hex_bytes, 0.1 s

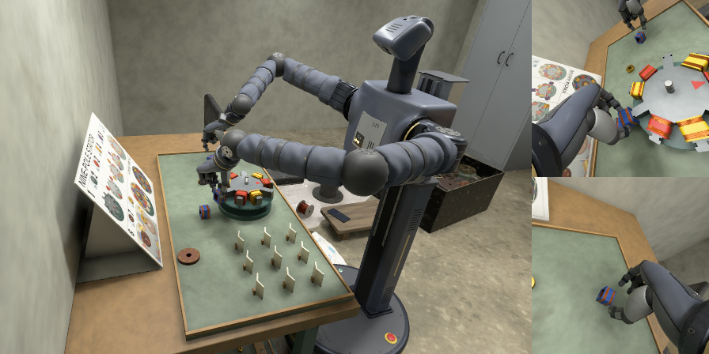R -153 555 1183, 0 100 0, -91 0 41, 27, tips 15 18 124, 15 75 126, 7 44 74, -10 41 66, -22 39 59. L -95 529 845, 2 100 1, 64 0 -77, 16, tips 15 -24 124, 15 -66 125, 6 -44 63, -10 -42 56, -22 -42 51. Base. Camera 628, 4 48 87, 100 -9 0

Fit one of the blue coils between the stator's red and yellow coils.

800800800800800800B99800800800800800800800800800800800800800800800853801801800800800FF4800800800800800800800800800800800800800800800800800800
